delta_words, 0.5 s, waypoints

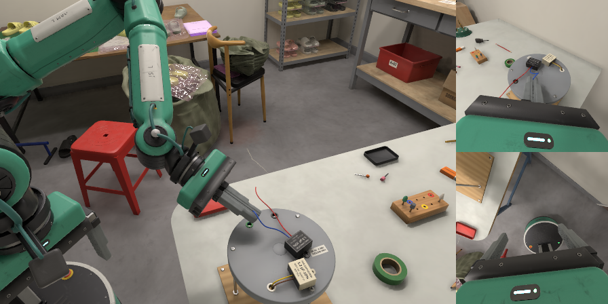R -229 369 195, 0 100 0, -51 0 -86, 110. L 22 409 340, 80 44 -41, -51 14 -85, 0. Camera 607, -3 62 78, 100 5 0

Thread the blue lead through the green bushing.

R right 0 tipaway 0 L left 3 down 15 away 2 open 1
